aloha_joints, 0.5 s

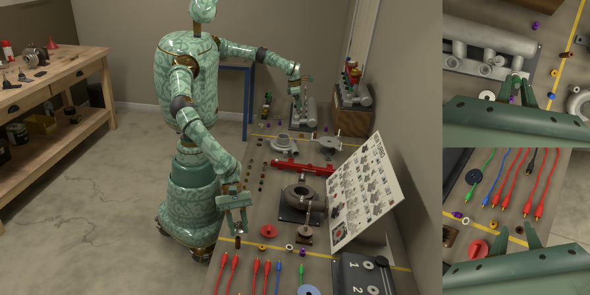R joints 79 75 -107 47 -111 38 -141, 424 -811 70, 31 -53 -79, -86 -51 1, 34. L joints 81 30 -81 86 95 -99 87, 573 152 120, 26 1 -97, 2 -100 0, 20. Torso joints 373. Base. Camera 548 -1608 851, -20 84 -50, 97 23 0
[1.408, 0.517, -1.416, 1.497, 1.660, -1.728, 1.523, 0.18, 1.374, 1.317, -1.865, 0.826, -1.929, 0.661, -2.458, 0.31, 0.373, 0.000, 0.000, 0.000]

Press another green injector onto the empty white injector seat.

[1.380, 0.508, -1.427, 1.484, 1.620, -1.701, 1.552, 0.00, 1.376, 1.317, -1.866, 0.829, -1.934, 0.662, -2.455, 0.31, 0.373, 0.000, 0.000, 0.000]
